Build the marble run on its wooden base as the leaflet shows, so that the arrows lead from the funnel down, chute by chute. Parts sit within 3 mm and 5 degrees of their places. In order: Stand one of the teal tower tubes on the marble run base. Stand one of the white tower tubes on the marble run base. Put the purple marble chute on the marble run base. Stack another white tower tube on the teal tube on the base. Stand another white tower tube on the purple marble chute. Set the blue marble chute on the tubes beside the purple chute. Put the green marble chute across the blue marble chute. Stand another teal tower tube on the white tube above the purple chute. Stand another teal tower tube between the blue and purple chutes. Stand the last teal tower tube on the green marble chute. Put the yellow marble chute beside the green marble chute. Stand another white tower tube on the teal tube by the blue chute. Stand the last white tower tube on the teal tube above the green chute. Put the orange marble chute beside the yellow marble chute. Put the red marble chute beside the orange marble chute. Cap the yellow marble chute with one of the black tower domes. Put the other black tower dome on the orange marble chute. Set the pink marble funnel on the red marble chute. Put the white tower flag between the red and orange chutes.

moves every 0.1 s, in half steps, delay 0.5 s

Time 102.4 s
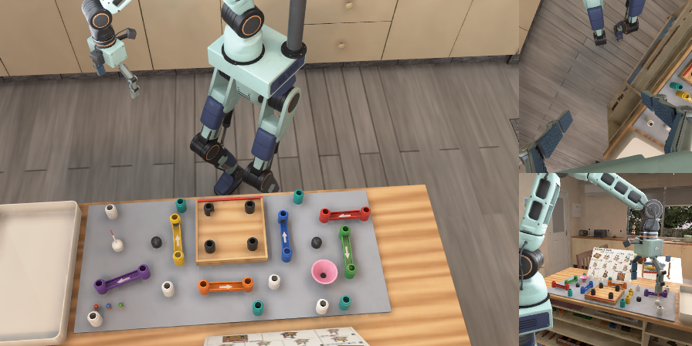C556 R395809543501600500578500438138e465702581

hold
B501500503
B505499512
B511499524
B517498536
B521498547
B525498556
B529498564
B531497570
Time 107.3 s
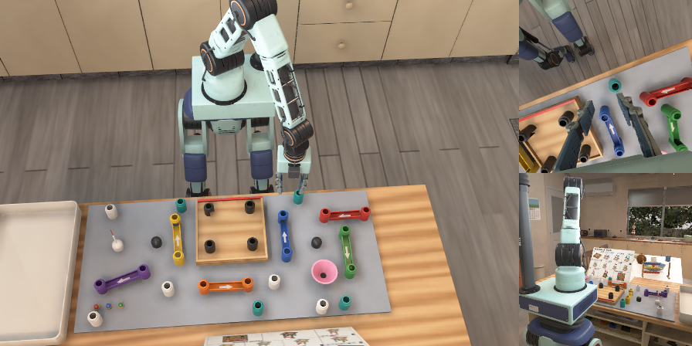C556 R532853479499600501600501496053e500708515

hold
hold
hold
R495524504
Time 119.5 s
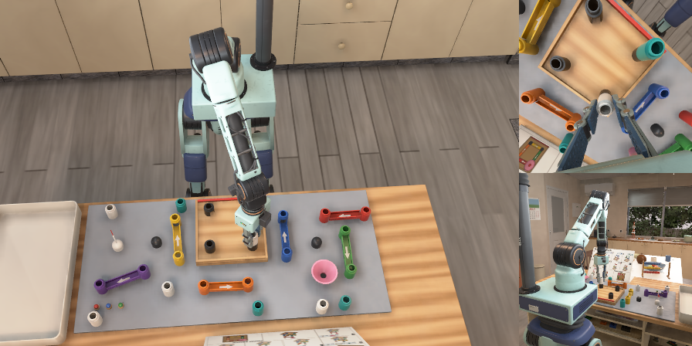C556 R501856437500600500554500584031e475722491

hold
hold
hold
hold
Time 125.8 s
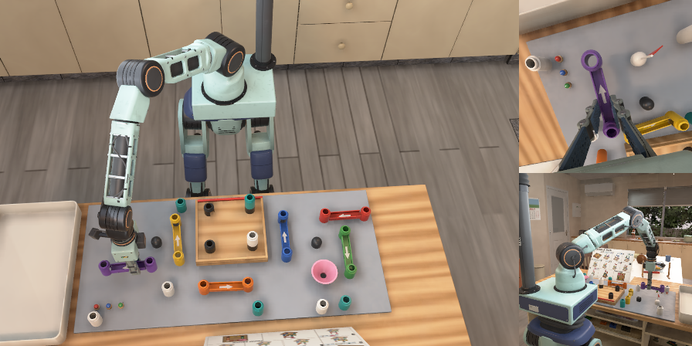C556 R418858416499600499497501600023e431742490

R581490548501574498500
R581492548501572498500
R582498546501570498500
R573504542503560499500
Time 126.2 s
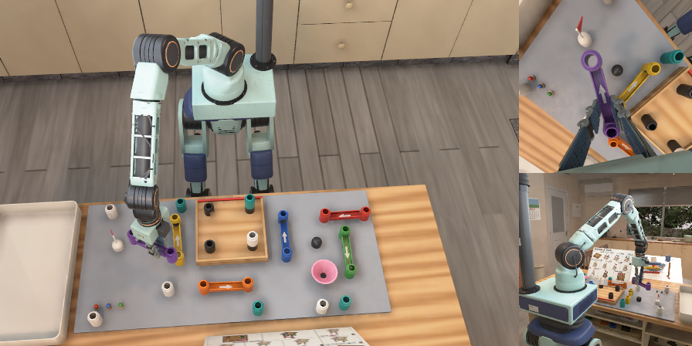C556 R435851426499600499551501586023e443727495

R558510536503546499500
R543514526501532498500
R527520517501518498500
R515518509500508500500
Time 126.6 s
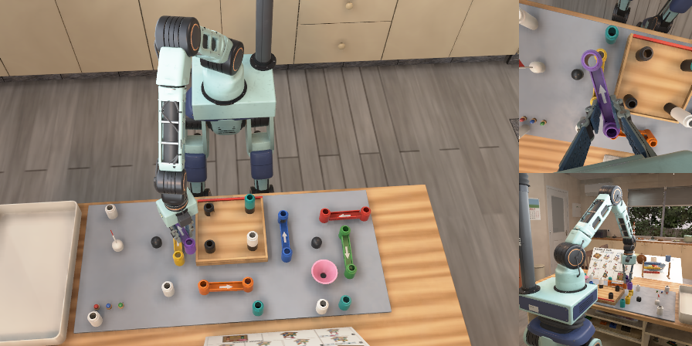C556 R452848436500600499589500546023e457717499

hold
hold
hold
hold
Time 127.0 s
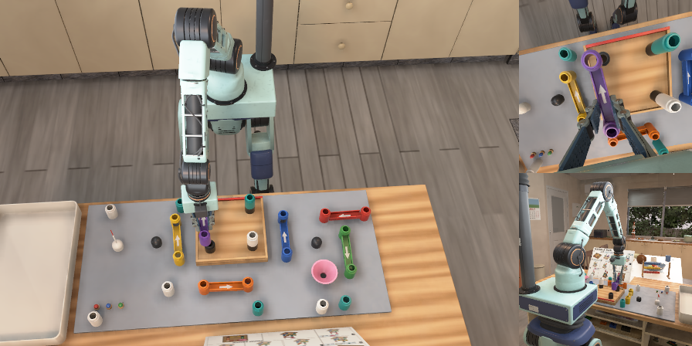C556 R465850444500600500599500511023e467714501

hold
R501512498
R503524499
R501524498
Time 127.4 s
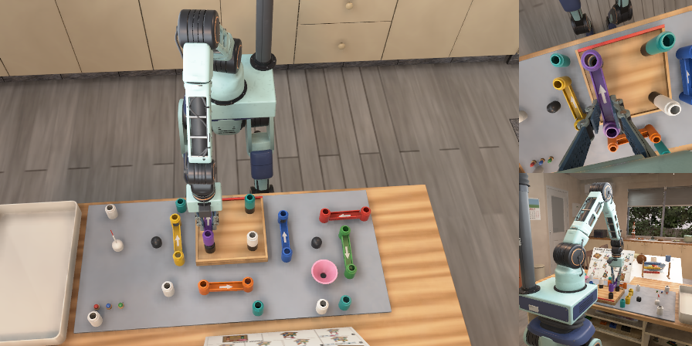C556 R467853445500600500600500507023e468714500

R500520500
R500514500
R500510500
hold
R500504500
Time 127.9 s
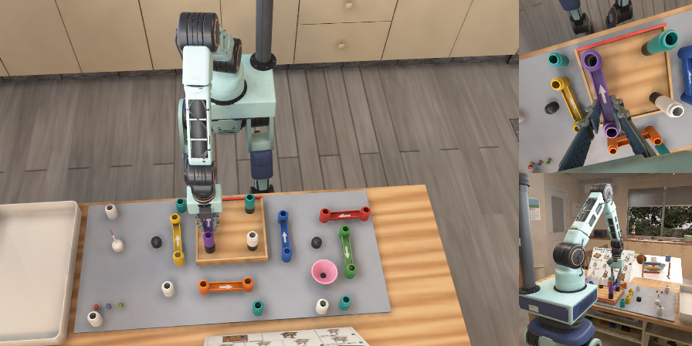C556 R468855445500600500600500507023e468716499

hold
hold
R500504500500500500510
hold
